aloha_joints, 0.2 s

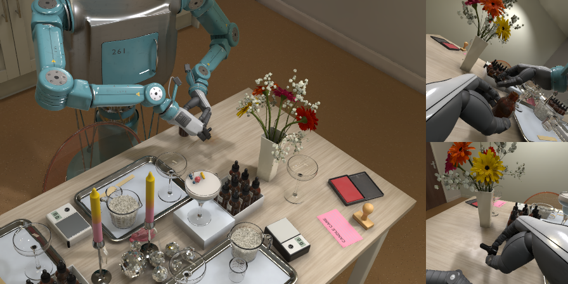R joints 93 19 -102 103 36 -41 109, 503 104 851, -14 59 -80, 97 23 0, 7, tips 15 31 124, 17 62 125, 6 44 66. L joints -5 42 -36 133 -39 -27 144, 411 91 831, 41 -88 -24, -90 -43 2, 31, tips 15 -22 124, 21 -68 125, 4 -68 125. Torso joints 216. Camera 1614 -578 1987, -63 41 -67, 47 88 9
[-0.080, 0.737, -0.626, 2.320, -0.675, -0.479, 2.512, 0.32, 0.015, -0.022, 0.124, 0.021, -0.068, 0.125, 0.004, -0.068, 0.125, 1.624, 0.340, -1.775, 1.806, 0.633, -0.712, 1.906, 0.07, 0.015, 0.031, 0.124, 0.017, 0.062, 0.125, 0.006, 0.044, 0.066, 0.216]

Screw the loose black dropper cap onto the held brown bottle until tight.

[0.025, 0.756, -0.673, 2.306, -0.569, -0.458, 2.501, 0.17, 0.016, -0.038, 0.121, 0.020, -0.056, 0.122, 0.004, -0.062, 0.123, 1.624, 0.444, -1.683, 1.873, 0.694, -0.632, 1.932, 0.00, 0.017, 0.047, 0.119, 0.019, 0.045, 0.120, 0.006, 0.044, 0.064, 0.216]
